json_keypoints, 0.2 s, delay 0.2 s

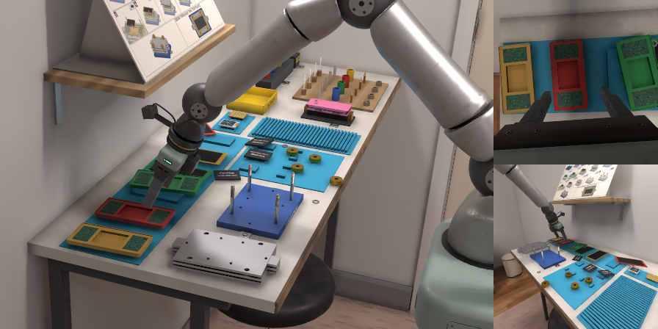R 686 37 64, 40 2 -92, 5 -100 0, 84. Camera 67 1387 839, 28 -86 -43, -94 -33 5
{"arm": {"points": [638.1, 35.1, 174.2, 683.9, 89.2, 64.3, 688.6, -14.7, 64.3]}}

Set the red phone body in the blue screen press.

{"arm": {"points": [649.2, 50.1, 162.3, 697.1, 104.6, 53.4, 702.6, 0.7, 53.5]}}
